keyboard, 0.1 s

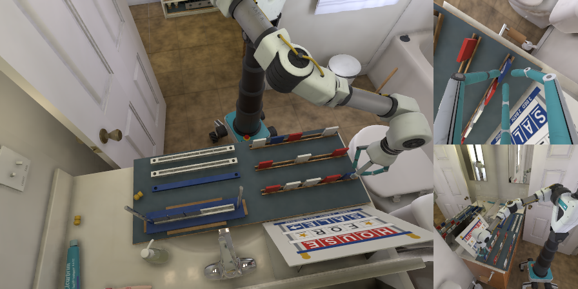R 494 843 324, 0 100 0, 16 0 -99, 27, tips 0 -20 199, 17 10 199, -17 10 199. Base. Camera 945, -4 88 47, 100 5 0

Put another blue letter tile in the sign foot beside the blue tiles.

> a1 f4 x1
